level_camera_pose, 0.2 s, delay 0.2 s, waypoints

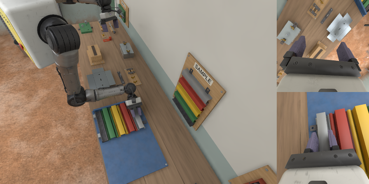R 36 880 530, 30 58 -76, -93 0 -37, 31. L -161 579 1044, 23 92 -32, -62 -12 -78, 94. Base. Camera 920, 4 77 63, 100 -5 0
R509720382530558424407500463031 L460645511523592468438488422094 B500500500

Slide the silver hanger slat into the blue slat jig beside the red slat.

R509720383529558424407499464046
